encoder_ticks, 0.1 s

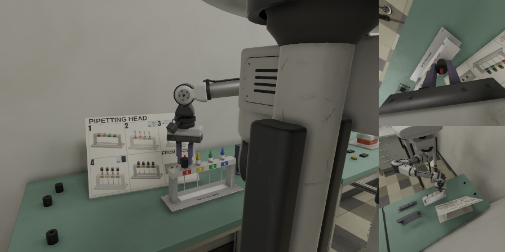R joints 72 108 -87 125 106 -82 97, 628 -54 151, 0 0 -100, 71 71 0, 25. Torso joints 642. Base. Camera 11 322 449, 82 -52 -24, -54 -84 1
2867,3274,1056,3465,3257,1113,3150,25,642,0,0,2048

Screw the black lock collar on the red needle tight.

2868,3271,1059,3470,3254,1113,3487,17,642,0,0,2048
